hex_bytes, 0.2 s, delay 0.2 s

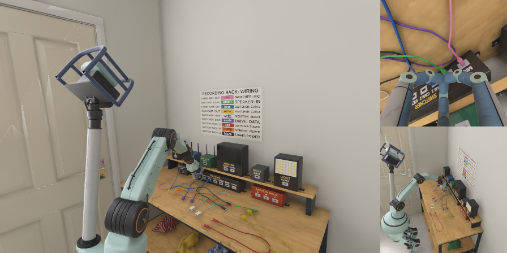R 32 564 1309, 34 87 36, 28 -46 84, 0, tips 0 -8 134, 7 4 134, -6 3 134. Base. Camera 628, -1 15 99, 100 5 0

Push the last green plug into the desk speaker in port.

84D74476B800800800FF2800800800800800800800800800800800800
